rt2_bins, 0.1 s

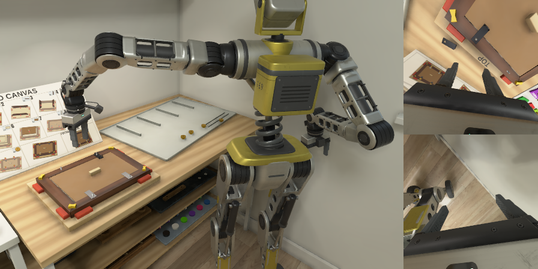R 112 -308 -15, -1 -20 -98, 11 -97 20, 110. L 194 683 104, -1 3 -100, -92 40 2, 57. Base. Camera -826 439 637, 86 -20 -46, -21 -98 4

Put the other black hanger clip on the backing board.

0 128 128 128 128 128 128 0 131 126 130 128 128 126 123 128 128 128
